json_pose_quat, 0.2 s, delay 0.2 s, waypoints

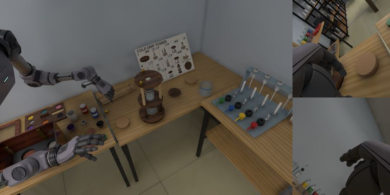R 399 -185 339, 87 -8 -49, 50 20 84, 96, tips 15 -12 123, 26 105 124, 5 106 125, -16 106 122, -40 102 103. L 396 300 147, 25 3 -97, -59 79 -13, 22, tips 15 -20 125, 23 -72 125, 5 -43 74, -11 -40 66, -27 -38 60. Base. Camera 593 -565 925, 4 73 -69, 99 -14 -10
{"right": {"position": [0.399, -0.185, 0.339], "rotation": [0.410, 0.561, 0.658, 0.291], "gripper": 0.096, "thumb": [0.015, -0.012, 0.123], "index": [0.026, 0.105, 0.124], "middle": [0.005, 0.106, 0.125], "ring": [-0.016, 0.106, 0.122], "little": [-0.040, 0.102, 0.103]}, "left": {"position": [0.396, 0.300, 0.147], "rotation": [0.124, -0.320, 0.939, -0.025], "gripper": 0.022, "thumb": [0.015, -0.020, 0.125], "index": [0.023, -0.072, 0.125], "middle": [0.005, -0.043, 0.074], "ring": [-0.011, -0.040, 0.066], "little": [-0.027, -0.038, 0.060]}, "base": [0.000, 0.000, 0.000]}

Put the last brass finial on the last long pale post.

{"right": {"position": [0.400, -0.185, 0.338], "rotation": [0.408, 0.564, 0.657, 0.289]}, "left": {"position": [0.345, 0.328, 0.082], "rotation": [0.018, -0.368, 0.930, -0.001], "gripper": 0.023, "index": [0.023, -0.073, 0.126], "middle": [0.005, -0.044, 0.073], "ring": [-0.012, -0.040, 0.065], "little": [-0.027, -0.038, 0.059]}}
